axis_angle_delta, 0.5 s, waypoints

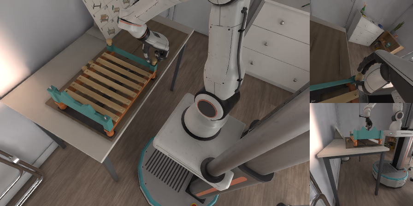R 432 -199 939, 0 1 -100, -52 -85 -1, 34, tips 21 38 177, 34 94 178, 9 94 178, -14 56 93, -31 55 84. Base. Camera 81 421 1617, 24 -48 -84, -83 -55 8

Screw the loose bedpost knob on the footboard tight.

position: -0.1 0.2 0.2; rotation: -0.01 0.00 1.00 45.3; gripper: 2.5; thumb: 0.1 0.1 -0.1; index: 0.0 -0.7 0.0; middle: 0.0 -0.7 0.0; ring: 0.0 0.1 0.1; little: 0.0 0.0 0.0
base: 0.0 0.0 0.0
